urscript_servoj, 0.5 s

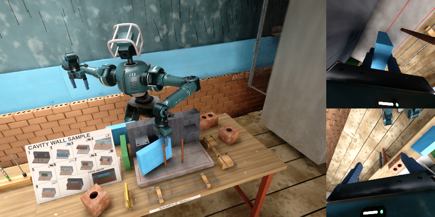R joints 137 67 -98 123 -55 108 -119, 301 -267 1100, 1 1 -100, 0 100 1, 110. L joints 111 68 -115 90 98 -85 -9, 466 422 910, 0 0 -100, 50 87 0, 36. Torso joints 327. Base. Camera 1122 742 1555, -78 -36 -51, -38 92 -7
servoj([2.3845, 1.1656, -1.7115, 2.1510, -0.9584, 1.8815, -2.0778]) # right
rq_move(0) # right
servoj([1.9364, 1.1783, -2.0025, 1.5755, 1.7060, -1.4828, -0.1570]) # left
rq_move(172) # left
set_torso([0.327])
set_base([0.000, 0.000, 0.0000])

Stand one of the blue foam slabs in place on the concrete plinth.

servoj([1.8972, 1.2105, -1.9878, 1.6492, 1.6732, -1.4542, -0.3590]) # left
rq_move(182) # left
